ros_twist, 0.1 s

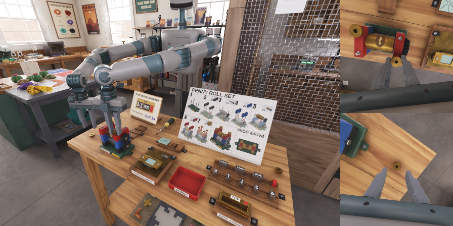R 767 -217 75, 0 1 -100, 41 -91 -1, 48. L 797 41 141, 1 0 -100, -32 95 0, 26. Base. Camera 1173 557 538, -76 -46 -46, -51 86 -1

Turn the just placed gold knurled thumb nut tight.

right_twist: {linear: {x: 0.000, y: 0.000, z: 0.000}, angular: {x: 0.00, y: 0.00, z: 0.00}}
right_gripper: {position: 0.048}
left_twist: {linear: {x: 0.000, y: 0.000, z: 0.000}, angular: {x: 0.00, y: 0.00, z: 0.00}}
left_gripper: {position: 0.019}
cmd_vel: {linear: {x: 0.000, y: 0.000}, angular: {z: 0.00}}
